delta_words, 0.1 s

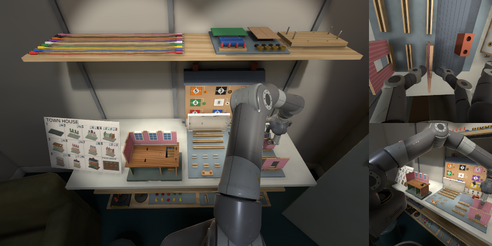R 492 771 657, 0 100 9, -1 -9 100, 18, tips 0 -22 176, 30 125 157, 0 20 178, -30 125 156. Base. Camera 890, 0 70 72, 100 0 0

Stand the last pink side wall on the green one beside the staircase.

R up 1 tipaway 0 close 8t500505500i500500500m500496500r500500500 B500500500
